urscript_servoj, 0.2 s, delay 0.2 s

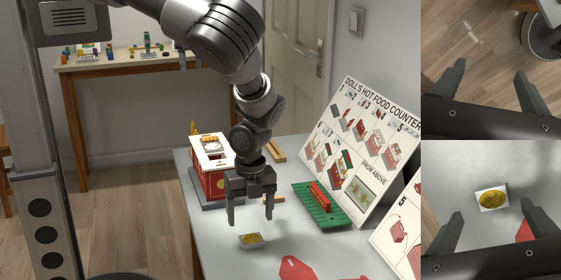R joints 67 52 -121 96 -42 -18 42, 384 -408 78, -1 0 -100, 100 -5 -1, 80. L joints 89 48 -117 117 -65 -13 -80, 417 329 241, 0 0 -100, -83 -56 0, 68. Torso joints 943. Base. Camera 92 -1252 691, 21 88 -42, 97 -25 -4
servoj([1.1743, 0.9072, -2.1200, 1.6676, -0.7275, -0.3117, 0.7390]) # right
rq_move(70) # right
servoj([1.5482, 0.8457, -2.0475, 2.0439, -1.1306, -0.2293, -1.3927]) # left
rq_move(97) # left
set_torso([0.943])
set_base([0.000, 0.000, 0.0000])

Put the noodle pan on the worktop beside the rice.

servoj([1.1445, 0.8998, -2.1195, 1.6229, -0.6925, -0.3017, 0.7080]) # right
servoj([1.5483, 0.8455, -2.0477, 2.0449, -1.1311, -0.2301, -1.3915]) # left
set_base([0.000, 0.000, 0.0002])
